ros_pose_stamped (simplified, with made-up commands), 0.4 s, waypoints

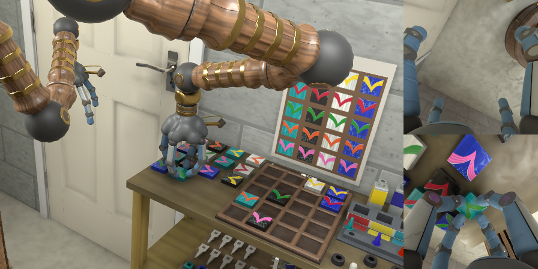R 544 -65 829, 0 0 -100, -99 -15 0, 37, tips 0 -28 179, 29 0 179, 0 29 179, -29 0 179. L 518 435 854, 0 0 -100, 0 -100 0, 195, tips 0 110 179, 110 0 179, 0 -110 179, -110 0 179. Base. Camera -280 -710 1461, 73 52 -44, 61 -78 10
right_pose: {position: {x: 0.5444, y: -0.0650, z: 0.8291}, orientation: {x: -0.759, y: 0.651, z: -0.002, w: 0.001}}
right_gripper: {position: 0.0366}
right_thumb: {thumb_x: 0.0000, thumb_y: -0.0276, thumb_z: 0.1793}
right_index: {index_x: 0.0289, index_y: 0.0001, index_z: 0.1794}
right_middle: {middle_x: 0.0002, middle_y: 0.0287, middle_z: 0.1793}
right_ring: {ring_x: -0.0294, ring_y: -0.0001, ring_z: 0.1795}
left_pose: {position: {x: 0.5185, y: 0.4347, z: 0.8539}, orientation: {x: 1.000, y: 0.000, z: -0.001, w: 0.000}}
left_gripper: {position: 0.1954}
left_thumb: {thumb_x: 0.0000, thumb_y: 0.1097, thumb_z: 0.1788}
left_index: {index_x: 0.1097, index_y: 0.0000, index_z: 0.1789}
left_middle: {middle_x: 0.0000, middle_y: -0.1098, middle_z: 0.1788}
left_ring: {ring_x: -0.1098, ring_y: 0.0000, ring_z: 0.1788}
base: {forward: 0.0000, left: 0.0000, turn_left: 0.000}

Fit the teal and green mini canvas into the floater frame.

right_pose: {position: {x: 0.5440, y: -0.0657, z: 0.8304}, orientation: {x: -0.759, y: 0.651, z: -0.002, w: 0.000}}
right_gripper: {position: 0.0171}
right_thumb: {thumb_x: 0.0000, thumb_y: -0.0200, thumb_z: 0.1753}
right_index: {index_x: 0.0174, index_y: -0.0002, index_z: 0.1741}
right_middle: {middle_x: 0.0003, middle_y: 0.0167, middle_z: 0.1737}
right_ring: {ring_x: -0.0166, ring_y: -0.0001, ring_z: 0.1744}
left_pose: {position: {x: 0.5187, y: 0.4345, z: 0.8539}, orientation: {x: 1.000, y: 0.000, z: -0.001, w: 0.000}}
base: {forward: 0.0001, left: 0.0001, turn_left: 0.000}
